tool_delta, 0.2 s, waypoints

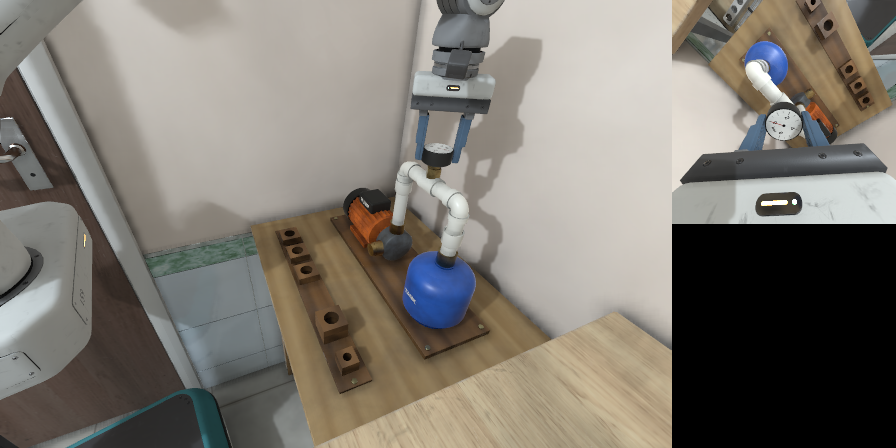R 174 196 492, 0 100 0, -98 0 22, 49. Base. Camera 514, 1 57 82, 100 -1 0

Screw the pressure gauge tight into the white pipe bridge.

R500499500501499564495 B500500500
